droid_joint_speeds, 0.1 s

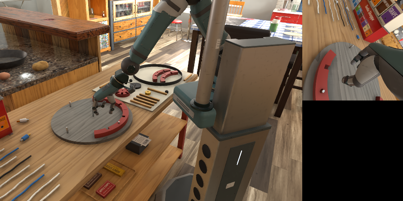R joints -78 27 121 -6 -7, 157 513 94, 8 0 -100, 11 99 1, 26, tips 15 19 125, 15 76 125, 6 44 74. Torso joints 635. Base. Camera -662 643 617, 80 -34 -49, -37 -93 5

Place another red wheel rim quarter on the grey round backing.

[0.45, -0.31, 0.57, -0.36, -0.30, 0.72, 0.000, 0.000, 0.000, 0.000, 0.000, 0.000, 0.000, 0.000, 0.000, 0.000, 0.000, 0.000, 0.00]
